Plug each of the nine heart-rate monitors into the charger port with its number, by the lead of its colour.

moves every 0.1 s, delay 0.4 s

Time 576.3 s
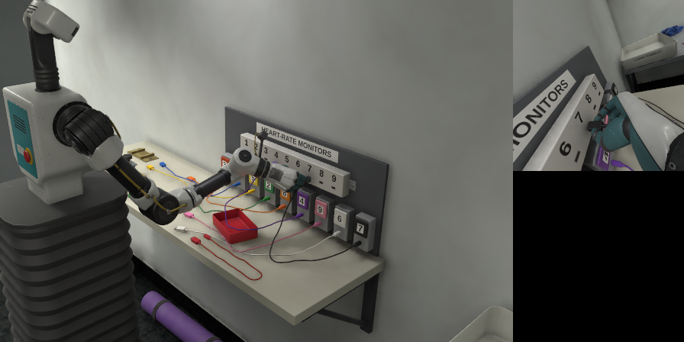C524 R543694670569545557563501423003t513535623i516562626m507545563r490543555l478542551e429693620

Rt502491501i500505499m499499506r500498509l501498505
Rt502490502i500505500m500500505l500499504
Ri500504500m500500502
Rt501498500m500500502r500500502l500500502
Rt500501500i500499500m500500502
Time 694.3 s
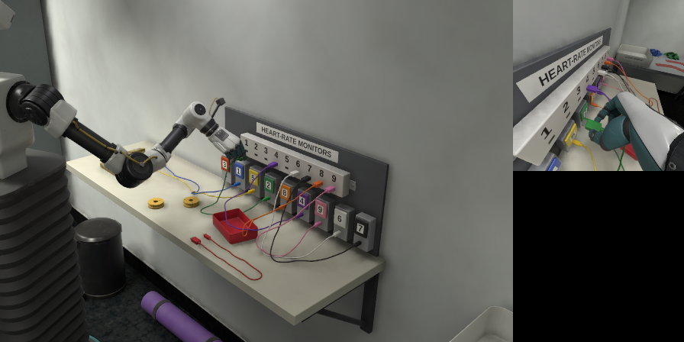C524 R490693712538586535568499427006t516532624i516561626m507545563r489543555l478542551e404680656

hold
hold
R498497499
hold
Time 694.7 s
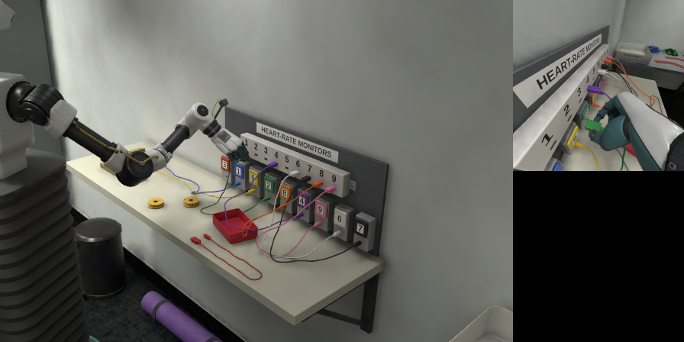C524 R491693713539585535567500426006t516532624i517560625m507545563r489543555l478542551e404680657

hold
hold
R505499505501500499500
R511500510502500499500
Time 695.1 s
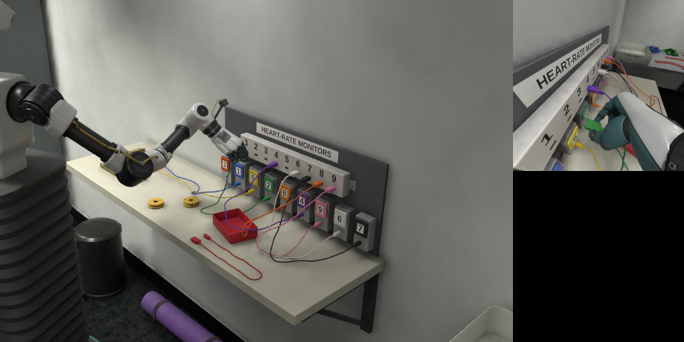C524 R491693712539585535567500426006t516532625i516561626m507545563r489543555l478542551e404680657

R512500512
R509498510
R505497507500500499500
R503497504
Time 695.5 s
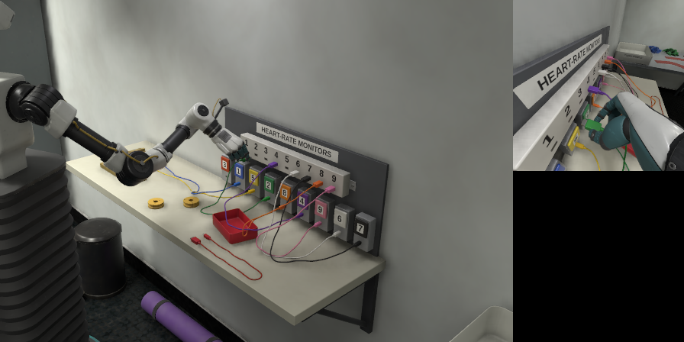C524 R492693713540584536567500426006t516532625i516561626m507545563r489543555l478542551e404680658

R502498503500501499500
R502498503501502500500
R502498504501504501500t502515495
R502498504501506501500t504518494i503482493
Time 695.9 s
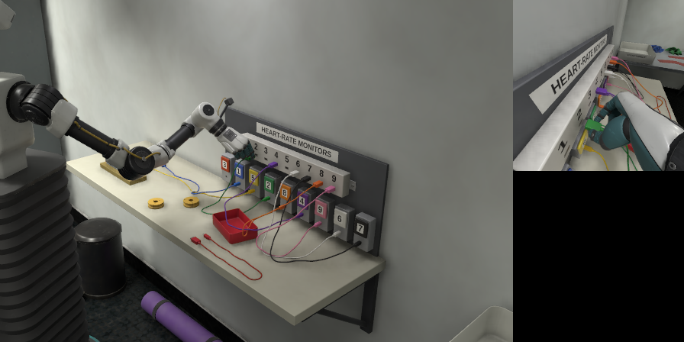C524 R496693717540584537567500426006t516532625i516561626m507545563r489543555l478542551e404678664

R502499504501505501500t505521492i504479491
Rt506524491i505476490
Rt506528489i505474488
Rt507531487i506472487
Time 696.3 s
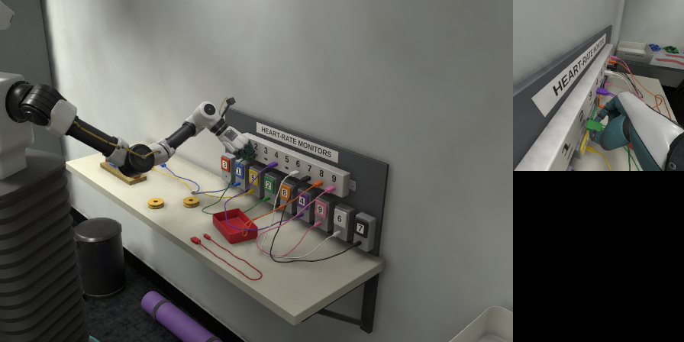C524 R497693718541584535564501423006t515532625i516561626m507545563r489543555l478542551e404677668

Rt507532486i506470486
R501498502500499499500
R500498501500497499500i506470485
R500499500500496499500
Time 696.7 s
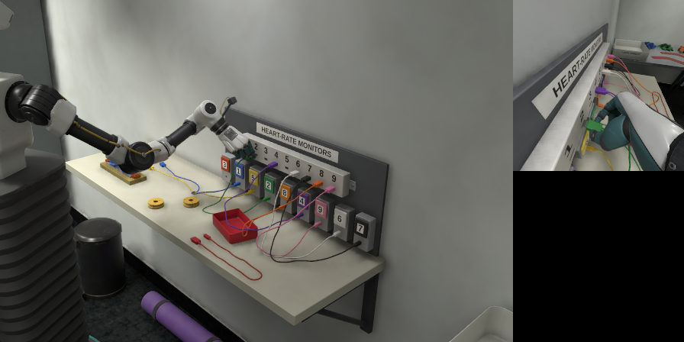C524 R497693718541584534561502421005t515532625i516560625m507545563r489543555l478542551e404676671

R499499499500496499500
R497498498500497499500
R495498496500497499500
R492498493499497499500t503528488i505473487
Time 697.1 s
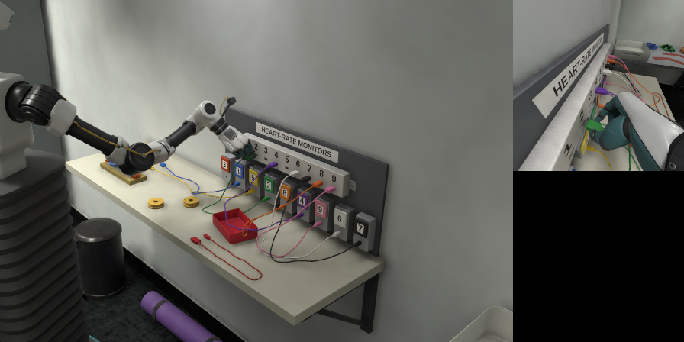C524 R497693718541584535563502422005t516533624i516560625m507545562r489543555l478542551e404677670

R488498490t501520493i504480492
R489497491t499514496i502486495
R493497494
hold
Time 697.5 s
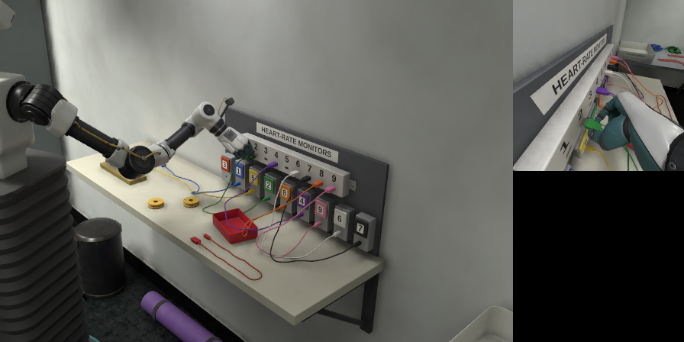C524 R497693718541584537566501425005t519533624i516560625m507545562r489543555l478542551e404678666

hold
hold
R501498501500497500500
R503498502500494500500
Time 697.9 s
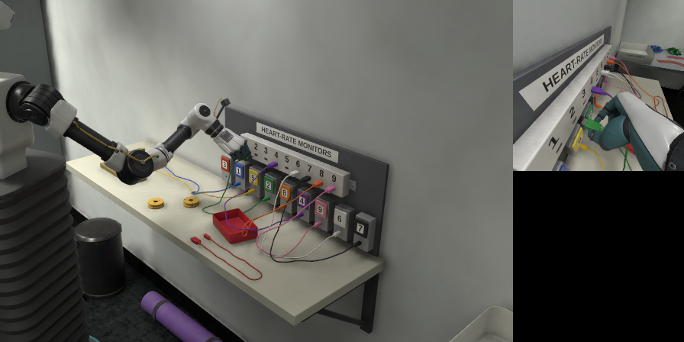C524 R493693714540584537567500426006t518532625i516560625m507545562r489543555l478542551e404679660

R505498503500493500500
R504498503500494500500
R502497502500496500500
hold
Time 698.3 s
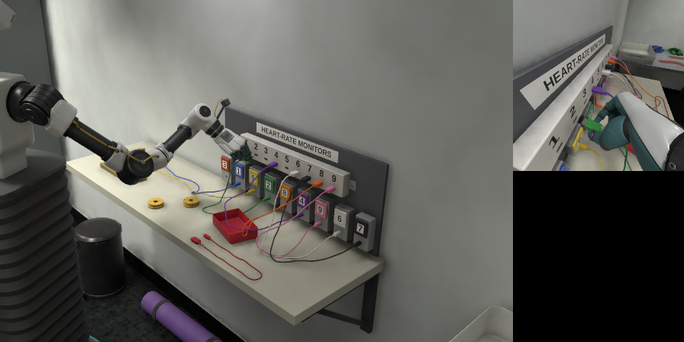C524 R494693715539584538569500428006t518532625i516560625m507545562r489543555l478542551e404679659

hold
hold
R500498501
R501498502
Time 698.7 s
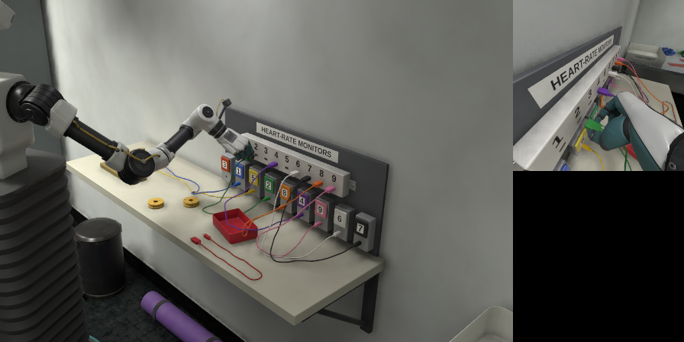C524 R495693716536584540574500433006t518532625i516560625m507545562r489543555l478542551e405678658

R502498503t499516495
R502498503
R502498503
R502497503500501500500
R501498503500503500500
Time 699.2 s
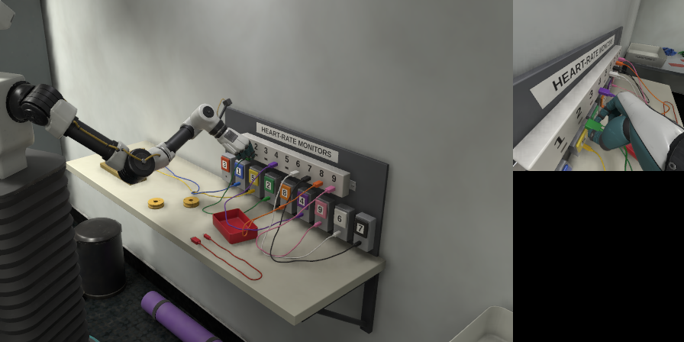C524 R496693717536584540574500433006t518532625i516560625m507545562r489543555l478542551e406678659

R501498503501504501500
R500498503501503501500t503518494i503482493
Rt504521492i504479491
Rt505524491i505476490
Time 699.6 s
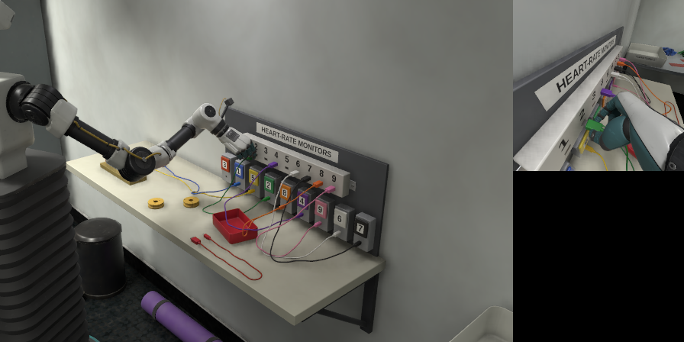C524 R497693718536584540573500432006t516532625i515561625m507545562r489543555l478542551e405678661

Rt505527489i505473488
Rt505530487i506471486
R500498502500502499500t505532486i506470485
R500498502501506500500
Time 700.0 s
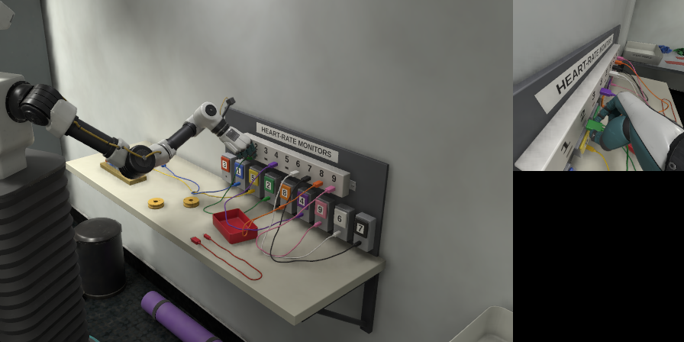C524 R498693718537584539571502430005t515532624i516560625m507545562r489543555l478542551e405677664

R499498503501510500500t506531486
R499498504501511500500
R501498504500510501500
R502500504500507502500
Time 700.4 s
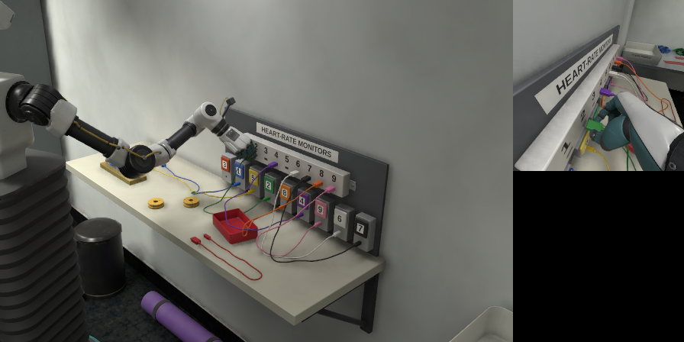C524 R498693718538584538570501428005t514533624i516560625m507545562r489543555l478542551e405677665

R503500504500505503500
R503499505499504503500t510530487
R503497505500503503500
hold
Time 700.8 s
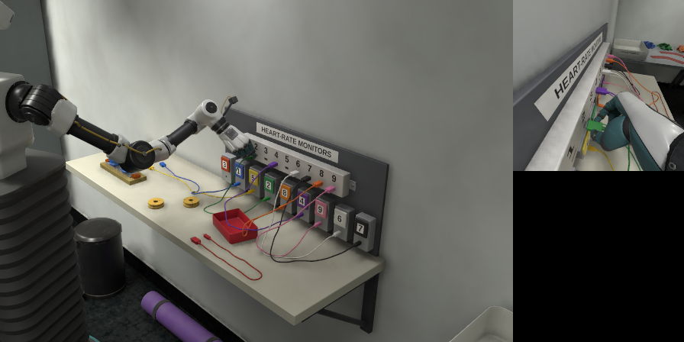C524 R498693719541585533559503419004t513533624i516560625m507545562r489543555l478542551e404676672

Rt512530487
hold
R502499504500500499500
Rt513531486
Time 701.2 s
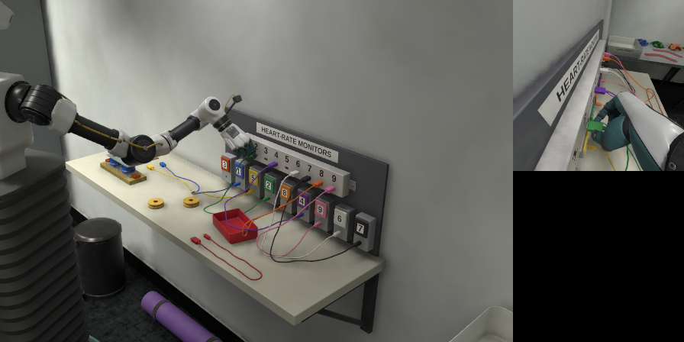C524 R498693719539587531555505417004t511534624i516561625m507545562r489543555l478542551e404672677

hold
R502499503
R501499501499495499500
R500499499499491497500
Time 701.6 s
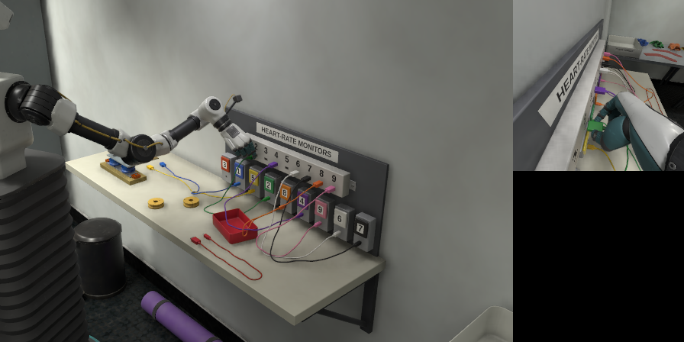C524 R498693719539587531555505416004t512533624i516561625m507545562r489543555l478542551e404672678

R500500498503491492500
R499501498509495487500
R498501499513497483500t512531486
R497501499514498483500
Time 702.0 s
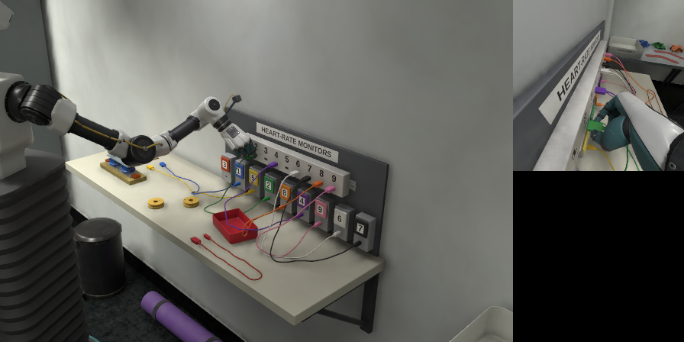C524 R498693719539587531558503419004t513533624i516560625m507545562r489543555l478542551e404673677

R497501499514498483500
R498500499514498483500
R498500499514498483500
R498499499514498483500
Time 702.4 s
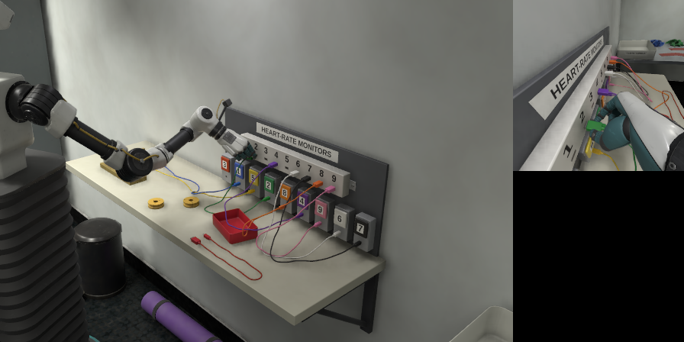C524 R498693719550575544564501423005t515533624i516560625m507545562r489543555l478542551e403680664

R499498500510499489500
hold
Rt502533485i506469485
hold
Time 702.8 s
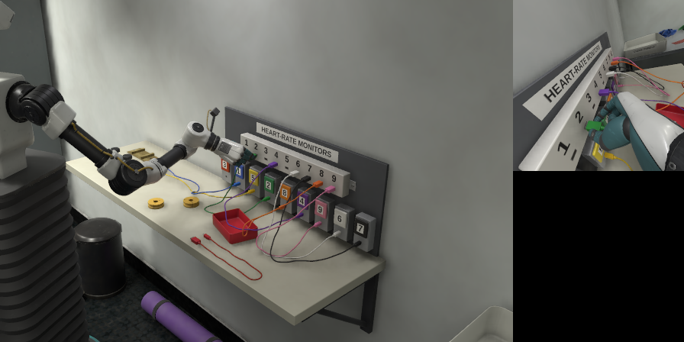C524 R497694718563553557566500425005t517533624i516560625m507545562r489543555l478542551e400685651

hold
R500496502501502499500
R501496504501505500500
R502496505502505500500
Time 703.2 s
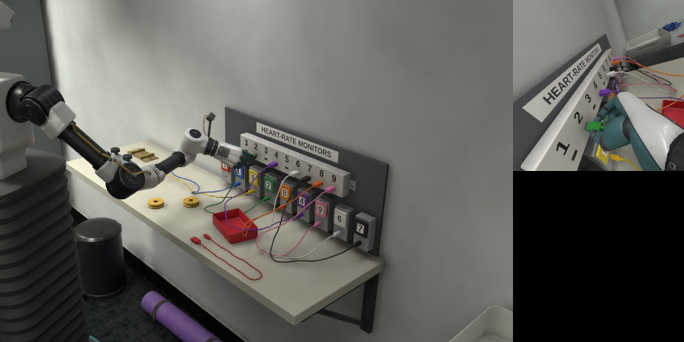C524 R498694718566545560567501426005t514533624i516560625m507545562r489543555l478542551e399686648

R503496506502504500500
R504495506501503499500
R504494507
R504495507501501499500
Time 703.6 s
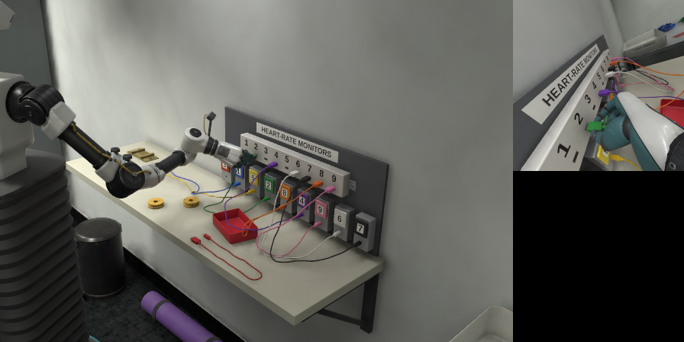C524 R498694719568545557564502423004t512534624i515561626m507545562r489543555l478542551e398687650

R503498507
R503500507
R504501507500500499500
R504499507
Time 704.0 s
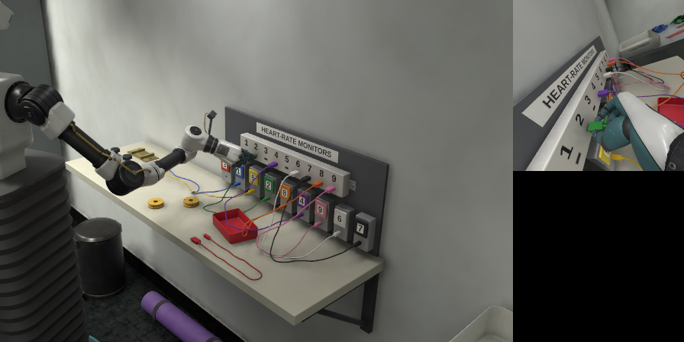C524 R498693719570545555561502421003t510535623i515562626m507545562r489544555l478542551e398687654

R504497506501501499500
R505495506
R506494506
R506495506
